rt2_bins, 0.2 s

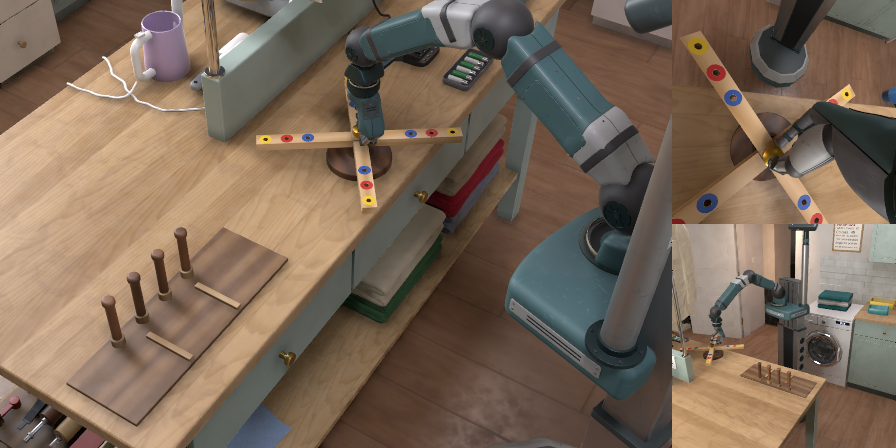R 687 4 96, 57 -22 -79, -74 29 -61, 10, tips 15 30 125, 15 65 126, 7 43 74. Camera -441 1053 1358, 53 -46 -71, -65 -76 1

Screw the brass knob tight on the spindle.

0 128 126 126 126 129 156 249 128 131 128 128 125 128 128 128 128
